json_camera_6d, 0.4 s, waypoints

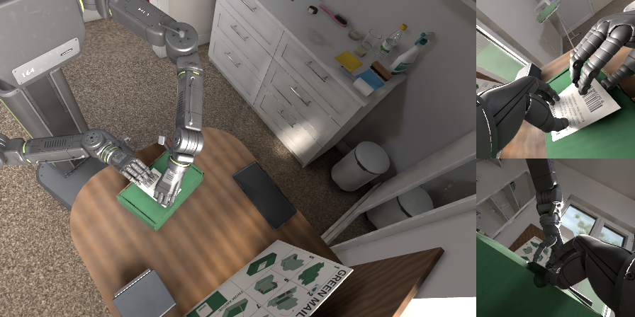R -278 58 829, 64 70 33, 54 -10 -84, 17, tips 12 23 104, 18 53 106, 3 53 105, -10 53 102, -24 54 92. L -226 103 828, -21 47 85, 42 -75 52, 34, tips 13 -15 105, 18 -63 105, 4 -62 105, -10 -64 102, -23 -66 92. Base. Camera 888, 22 -47 -86
{"right": {"position": [-0.278, 0.058, 0.829], "rotation": [0.550, -0.708, 0.443, 0.540, -0.104, -0.835], "gripper": 0.017, "thumb": [0.012, 0.023, 0.104], "index": [0.018, 0.053, 0.106], "middle": [0.003, 0.053, 0.105], "ring": [-0.010, 0.053, 0.102], "little": [-0.024, 0.054, 0.092]}, "left": {"position": [-0.226, 0.103, 0.828], "rotation": [-0.884, -0.466, 0.038, 0.416, -0.747, 0.519], "gripper": 0.034, "thumb": [0.013, -0.015, 0.105], "index": [0.018, -0.063, 0.105], "middle": [0.004, -0.062, 0.105], "ring": [-0.010, -0.064, 0.102], "little": [-0.023, -0.066, 0.092]}, "base": [0.000, 0.000, 0.000]}

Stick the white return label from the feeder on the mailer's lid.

{"right": {"position": [-0.284, 0.051, 0.827], "rotation": [0.546, -0.708, 0.448, 0.544, -0.107, -0.832], "gripper": 0.020, "thumb": [0.013, 0.020, 0.104], "index": [0.018, 0.053, 0.106], "middle": [0.003, 0.053, 0.105], "ring": [-0.010, 0.052, 0.102], "little": [-0.024, 0.054, 0.092]}, "left": {"position": [-0.226, 0.104, 0.832], "rotation": [-0.884, -0.466, 0.036, 0.417, -0.750, 0.514], "gripper": 0.036, "thumb": [0.012, -0.016, 0.105], "index": [0.018, -0.064, 0.106], "middle": [0.004, -0.064, 0.106], "ring": [-0.010, -0.063, 0.102], "little": [-0.024, -0.066, 0.092]}, "base": [0.000, 0.000, 0.000]}
